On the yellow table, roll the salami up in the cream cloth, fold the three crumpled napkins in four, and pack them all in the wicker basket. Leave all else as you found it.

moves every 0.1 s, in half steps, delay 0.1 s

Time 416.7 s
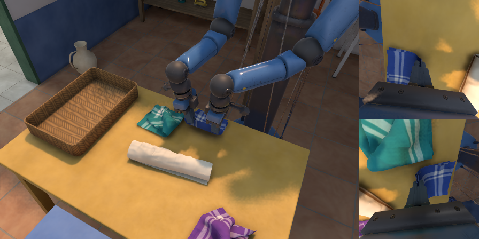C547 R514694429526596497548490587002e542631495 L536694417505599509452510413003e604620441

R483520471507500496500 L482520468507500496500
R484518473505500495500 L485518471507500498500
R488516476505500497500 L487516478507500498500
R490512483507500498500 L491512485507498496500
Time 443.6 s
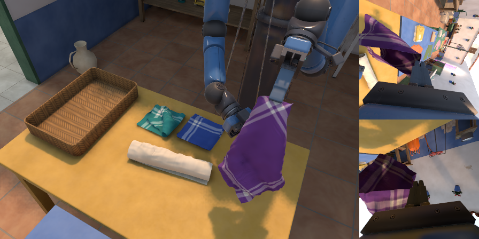C547 R569659371554523419583500556002e544632498 L558601361459553426475415453002e622630443

B468529500
B472525500
B476521500
B482516500
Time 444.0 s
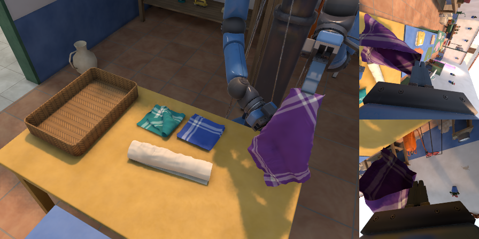C547 R587659378554523419583500556002e560632504 L577600367459553426475415453002e638630448

B488511500
hold
hold
hold
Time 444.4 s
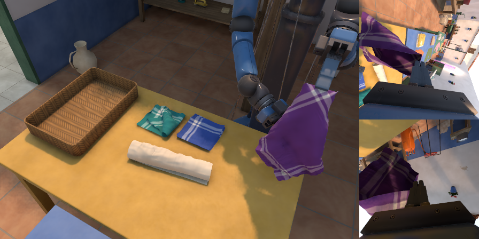C547 R592659380554523419583500556002e564632505 L582600369459553426475415453002e642630450

hold
L500498500
hold
hold
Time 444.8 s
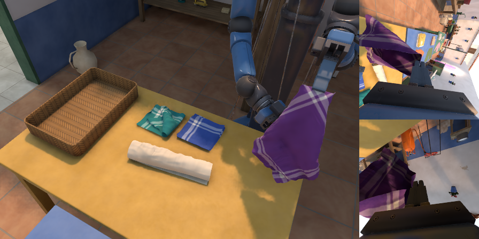C547 R591659379554523419583500556002e564632505 L581601368460553426475415453002e642630449

hold
hold
hold
hold
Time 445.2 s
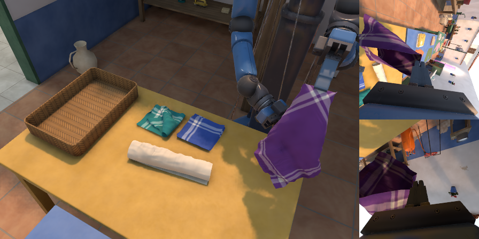C547 R592659379554523419583500556002e564632505 L581601369459553426475415453002e642630450

R494498507500500506500 L506500502508492510500
R488496513503500511500 L512500503517486523500
R485494517503500513500 L514500504520484526500
R480494520502500515500 L514502504520484526500
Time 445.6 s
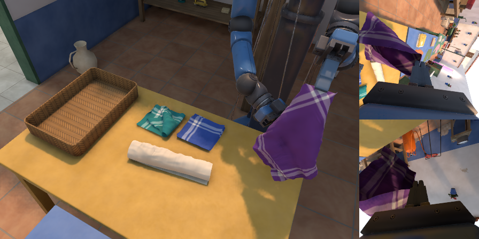C547 R590658381553527420583504556002e564632508 L583601369459555427487417445002e642630449

R478494521503500513500 L516502502518484525500
R478492521503500513500 L516502502518484525500
R478492521503498513500 L515502504520482526500
R480492520503498513500 L515504504520482526500
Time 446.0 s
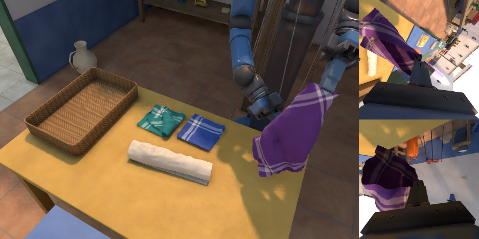C547 R585657386550534420582511556002e564633512 L586601369457557430511426434002e644630449

R481492518503500513500 L515504504521482524500
R483492518502500515500 L513504506521482524500
R483492518502500515500 L514504504521482524500
R481490518503500513500 L514506504521484524500
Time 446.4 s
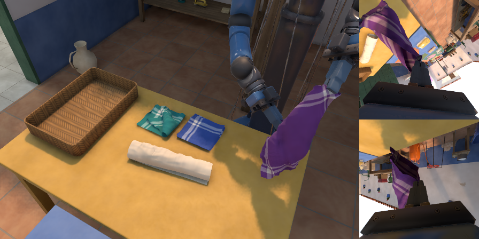C547 R580655390546541421580519557002e565633516 L589602370455559433534442426002e646630449

R483490516503500513500 L513506506521482524500
R483490516503500513500 L513506506521482524500
R483488516503500513500 L511506505521482522500
R483488516503500513500 L511508505521482522500
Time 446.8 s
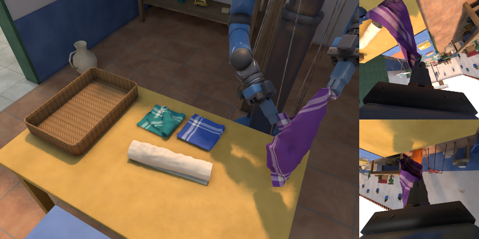C547 R576653394542547422578525558002e565633518 L592604371453561436553462424002e648631450

R481490516503500513500 L511508507521482522500
R481488516503500513500 L513508507521480522500
R484488514504500516500 L513508506521480522500
R486488515504500516500 L511508505521482522500
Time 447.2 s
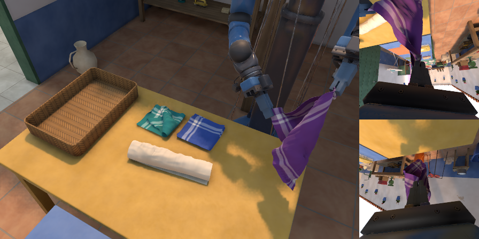C547 R572651397537553424575532558002e565633520 L595606373452563439569484429002e650631451

R486486515503498513500 L511508507522482520500
R484486514503498513500 L511508507522480520500
R484486514503500513500 L509510506522480520500
R486486515503500513500 L511510507523480521500
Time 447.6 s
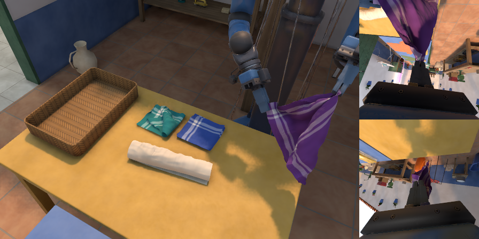C547 R569648401531559425570538560002e565633521 L597608374450565442579507439002e651632452

R486486515503500513500 L510510509523480521500
R486486513503500513500 L510510509522480520500
R486486513503500513500 L511510507522480520500
R486486513503498513500 L509510506522480518500
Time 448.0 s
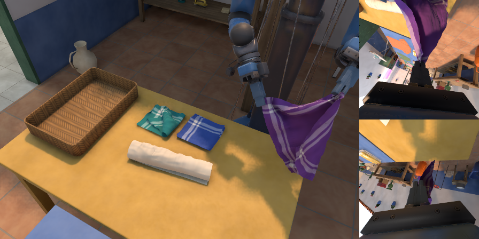C547 R566645404525563427566544560002e565633521 L599610376448566446585530456002e653632454

R486486513502498515500 L508510508522480518500
R484484512502500515500 L508510508522480520500
R486484513503500513500 L508512508524480519500
R488484513503500513500 L508512510525478517500
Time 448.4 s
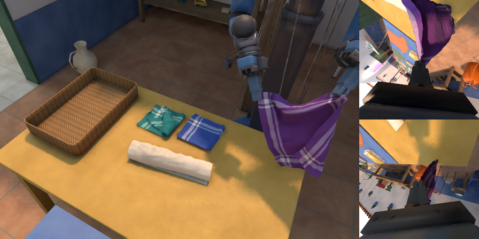C547 R562641407518567428561550562002e565633521 L601613377446567449584549476002e654632456

R488484513503500513500 L508512510523478516500
R487484511503500513500 L508512508522480518500
R487484511503500513500 L508512508524480519500
R489482511503500513500 L508514510525478517500
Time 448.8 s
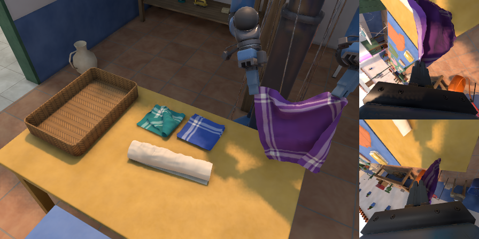C547 R559638409511570429556554563002e565633521 L603615379445569453578562499002e656633459

R489482511503500513500 L508514510523478516500
R489480511503500513500 L506514510523478516500
R489480510503498513500 L505514512525478517500
R489480510503498513500 L505516514525478515500
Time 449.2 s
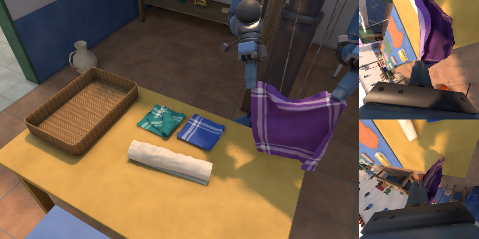C547 R557634412504572431550558564002e565633519 L604619382444570456568569524002e657633462

R489480511503500513500 L505518512523478514500
R489478511502500515500 L505518514523478514500
R491478510504500516500 L507518514525478515500
R491478510505500514500 L505516514525478515500
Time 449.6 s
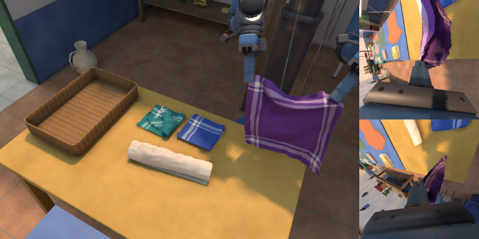C547 R554629414497574433543562566002e565633517 L605623385443571460553570548002e659633466

R492482508503500513500 L503514511525478515500
R492488506501500511500 L502510509523480514500
R497494503502500507500 L501506504514488508500
hold
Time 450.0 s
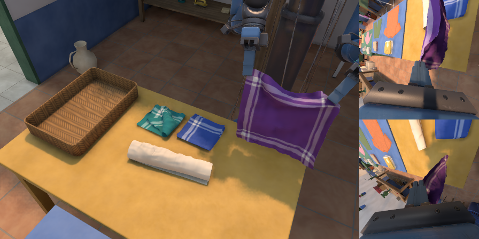C547 R553626416490575434537564567002e565633515 L606625387441572463537565567002e660633468

R500498500
hold
hold
R500500500
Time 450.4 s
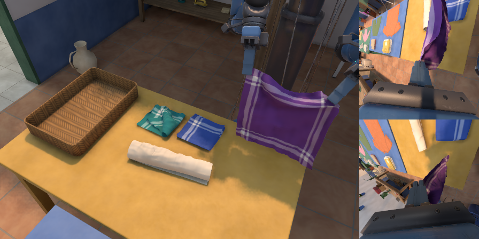C547 R553625416490575435537564568002e565633515 L606626387441572464537564567002e660633468

hold
hold
hold
hold
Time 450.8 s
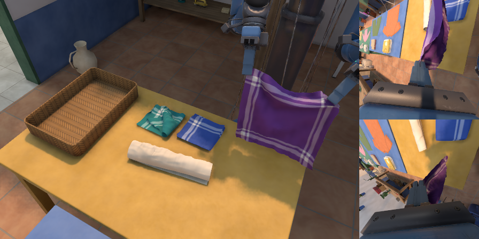C547 R553626416490575435537564567002e565633515 L606626387441572464537564567002e660633468

hold
hold
hold
hold
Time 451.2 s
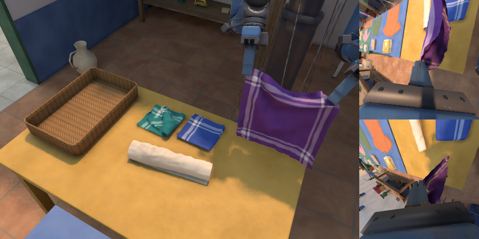C547 R553626416490575435537564567002e565633515 L606626387441572464537564567002e660633468

hold
hold
hold
hold
hold
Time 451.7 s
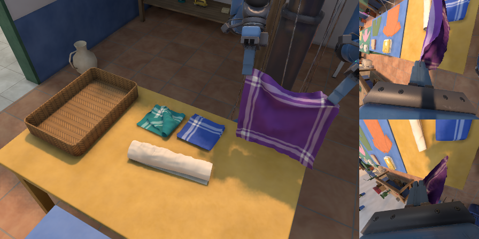C547 R553626416490575435537564567002e565633515 L606626387441572464537564567002e660633468

hold
R500502506 L502502507
R503504513 L502506515
R503504521498498501500 L503508521
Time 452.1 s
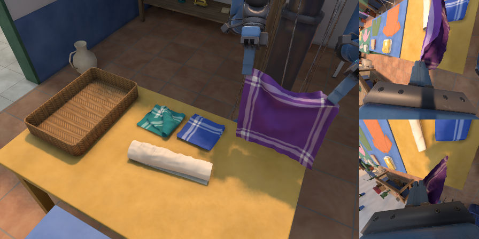C547 R553626417490575435537564568002e565633517 L606626388441572464537564567002e660633470

R502504525 L504508524
R501506527 L504508526
R503508528 L503512528
R504510526 L504514526
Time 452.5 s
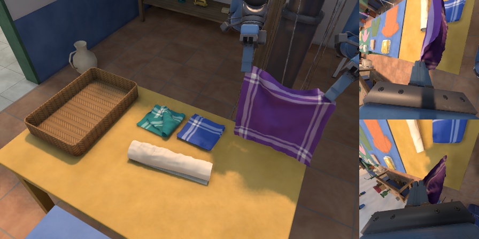C547 R553628423490574434536565567002e566633525 L607629394441572464537564567002e663633477

R502510523 L502514523
R501508519 L503514519
R500510515 L502516515
R498514506 L500516506
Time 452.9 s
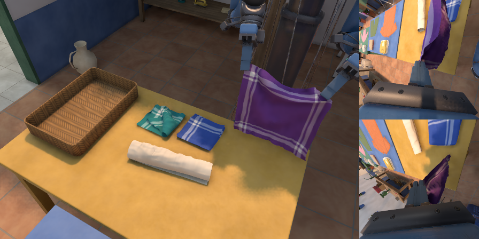C547 R554630427490574434536565567002e566632531 L607632398441572464537564567002e665631484

R497516497 L497518497498498499500
R490518483 L488520482
R483522471 L483522471500500500500
R481522464 L483520464
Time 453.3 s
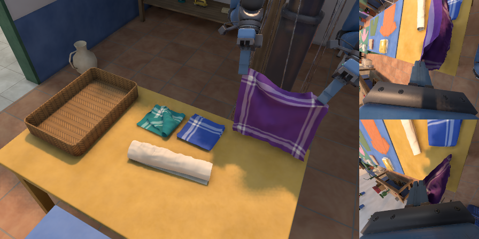C547 R552634424490574434536565567002e567632530 L605636395441572463537565567002e665632482

R483518464 L483518464
R482516466 L482516466
R482516466 L482518466
R482520468 L482522466
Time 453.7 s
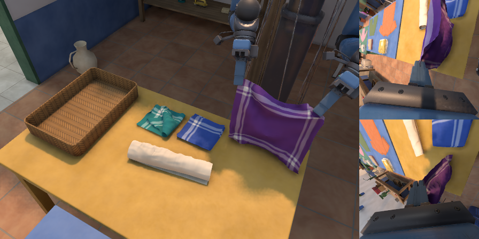C547 R548638416490574434536565567002e566633524 L601641387441572463537564567002e663633476

R482526468 L482526468
R485528471 L484526473
R487524478 L488524476
R493514488 L493514488
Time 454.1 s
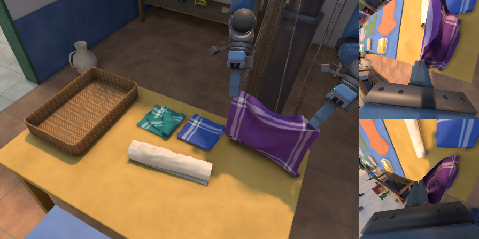C547 R544644410490574434536564567002e565633520 L598647381441572463537564567002e661633471

hold
hold
hold
hold
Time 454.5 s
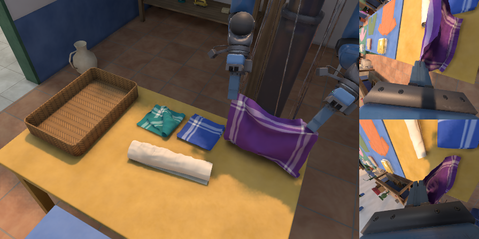C547 R544645409490574434536565567002e565633520 L597647381441572463537565567002e661633471

hold
hold
hold
hold
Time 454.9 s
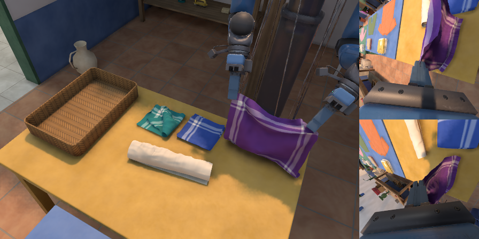C547 R544645409490574434536565567002e565633520 L597647380441572463537564567002e661633471

hold
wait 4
R494510492 L497510489
R488522482 L491522479
R486530476 L487530472
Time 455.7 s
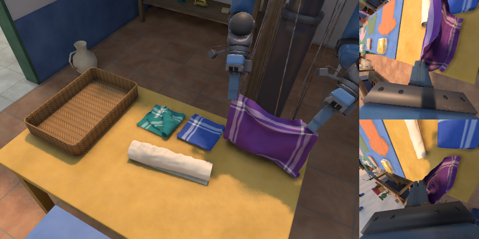C547 R543646408490574434536565567002e565633518 L597649379441572463537564567002e660633469

R483534471 L484536467501500502500
R482536468500502500500 L483538464
R483536471 L483538464
R482538473 L483538469
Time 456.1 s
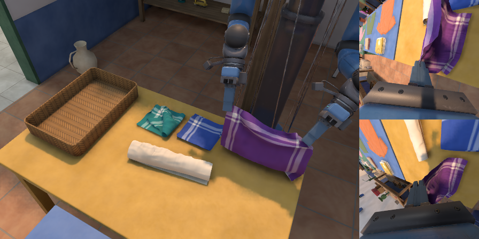C547 R539654402490575434537564567002e564633514 L593657371440572464536564567002e658633464

R483538471 L483536471
R483540471 L482538468
R483542469 L482542466
R483542469 L484540467
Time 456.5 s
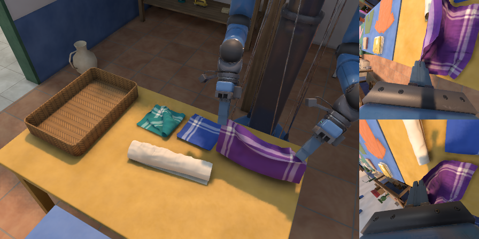C547 R535663395490575434537564567002e562632509 L589666364440572464536564567002e655633458

R485538471 L485538471
R487532478 L488530476
R490522483 L491522481
R494512492 L494512490
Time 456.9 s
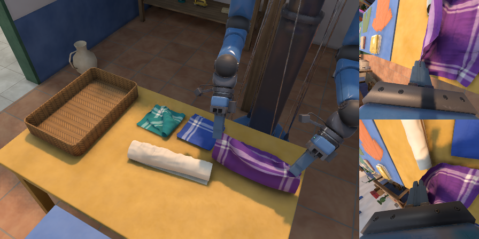C547 R532671389490575434537564567002e560632504 L586674358440572463536564567002e653632452

hold
hold
R502498501
hold
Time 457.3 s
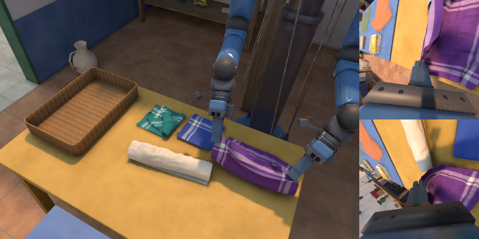C547 R531672388490574434537564567002e560632504 L585675357441572463536565567002e653632452

hold
hold
R508508510 L509506513
R515518521 L518516525498500499500
R521524528498498501500 L524522533
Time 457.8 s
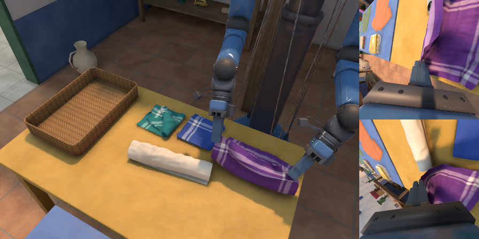C547 R533674389490575434537564567002e561632506 L586676359441572463536564567002e654632455

R525528531 L526524536
R523530531498500501500 L525526538
R521530530 L522528535498500499500
R521532530 L521528530498500501500
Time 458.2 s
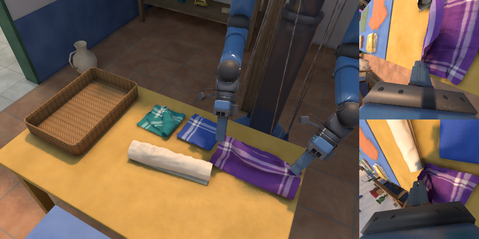C547 R538680396489573433536566566002e564633514 L592681367441571463536565567002e658633463

R519532530499500502500 L521528528
R519532530 L521530530
R519532530 L519530530
R517530529498500499500 L518526527498500499500
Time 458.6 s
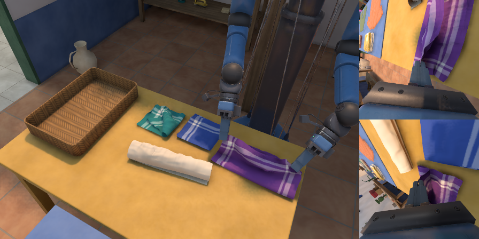C547 R542687403488573433535566566002e565633521 L596688374440571462536566566002e660633470

R516528527 L516526527
R516528527 L513526528499500502500
R514528524498500501500 L516526527
R512528524 L516524527498500501500
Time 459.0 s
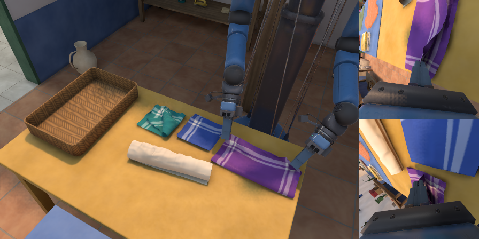C547 R546694409489572432536567565002e566633526 L600694380440570461536567565002e662633475

R511524521 L514524524
R509518519 L511520520
R507514514499498502500 L509514515
R504508507 L504506509
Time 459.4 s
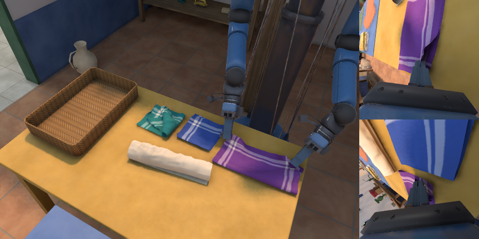C547 R548699413488572431535568565002e567633529 L603699385439569461535568565002e664632479

hold
L500500500
R500500500
R500500500498500499514 L500500500500500500512
hold
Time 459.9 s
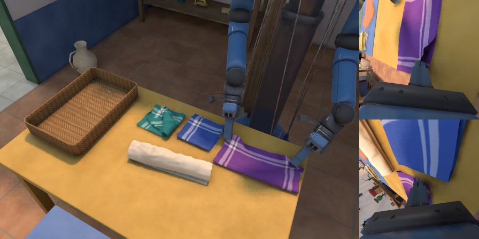C547 R548699414488571431534568565002e567633530 L603699385439569461535568565002e664632479

hold
hold
hold
hold
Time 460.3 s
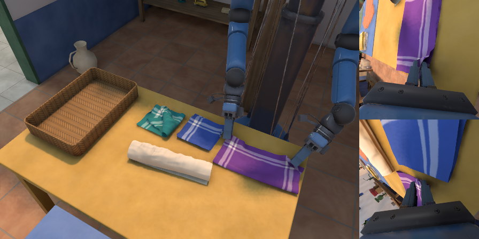C547 R548699414488571431534568564016e567633530 L603699385439569461535568565014e664632479

L500500500
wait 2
R501494504 L507496506
R501488511 L514492510
R503482519 L523484514
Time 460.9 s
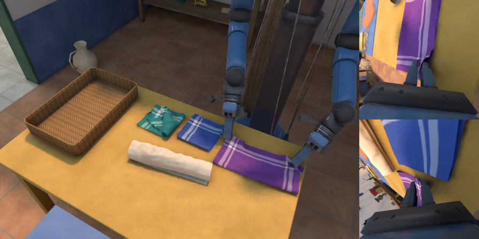C547 R548698415488571431534568564016e567632531 L605699386439569461536568565014e664632481

R504474524500502500508 L529474516500500500509
R505468528 L528466518
R506468531500500500500 L525462515
R503482519 L514474510
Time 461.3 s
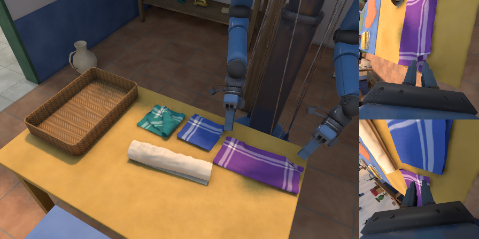C547 R549692421488571431535568564019e568631539 L611692390439569461535568565023e664631488

R501494504
hold
L501502498
hold
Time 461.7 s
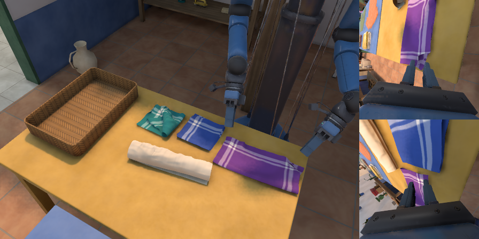C547 R549691422488571431535568564024e568631539 L611691390439569461536568565023e665630489

hold
hold
hold
hold
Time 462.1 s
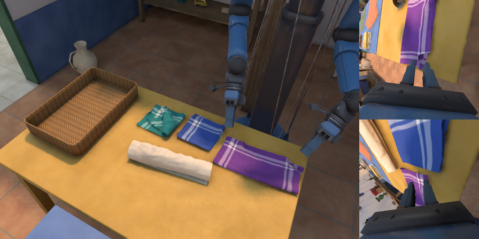C547 R550691422488571431535568564024e568631539 L611691390439569461535568565023e664630489

B506501500
B515502500
B523502500
L498504493500500500500 B525502500
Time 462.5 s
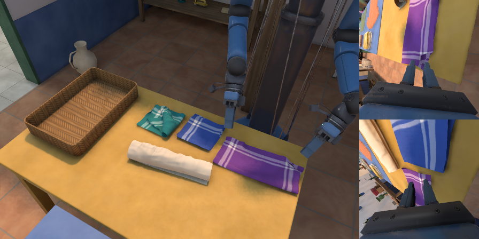C547 R548691417488571431535569564024e566631534 L609690386439569460535568564023e662630484

B520502500
B510501500
hold
hold
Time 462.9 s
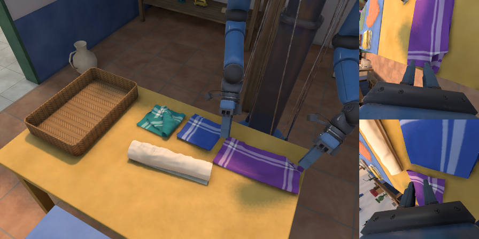C547 R544692410488572431535568565024e563631529 L606691379440569461536567565023e660630478

hold
hold
hold
hold
